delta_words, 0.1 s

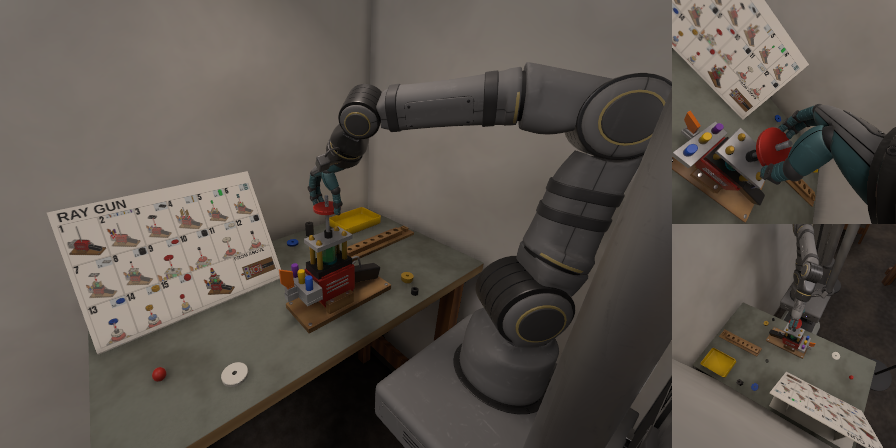R -26 250 591, 4 100 3, -60 0 80, 51, tips 12 7 105, 20 71 106, 5 71 105. Base. Camera 507, -1 45 89, 100 3 0

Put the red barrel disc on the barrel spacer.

R down 17 close 15t500513499i499495500m500493499 B500500500
